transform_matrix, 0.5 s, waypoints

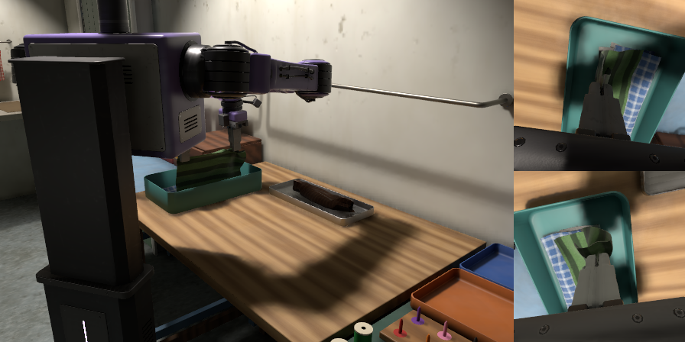R 506 -96 153, 6 -3 -100, -58 -82 -1, 3. L 351 12 153, -2 3 -100, 57 82 1, 2. Base. Camera -804 -587 536, 90 29 -32, 30 -95 -1
right matrix: 0.814 -0.578 0.059 0.506 -0.577 -0.816 -0.030 -0.096 0.066 -0.010 -0.998 0.153; gripper: 0.003
left matrix: -0.818 0.574 -0.022 0.351 0.573 0.819 0.030 0.012 0.035 0.012 -0.999 0.153; gripper: 0.002
base: 0.000 0.000 0.000

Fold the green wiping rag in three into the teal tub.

right matrix: 0.815 -0.576 0.056 0.498 -0.575 -0.817 -0.041 -0.111 0.069 0.001 -0.998 0.136; gripper: 0.004
left matrix: -0.813 0.581 -0.026 0.341 0.581 0.814 0.022 0.000 0.034 0.003 -0.999 0.136; gripper: 0.004
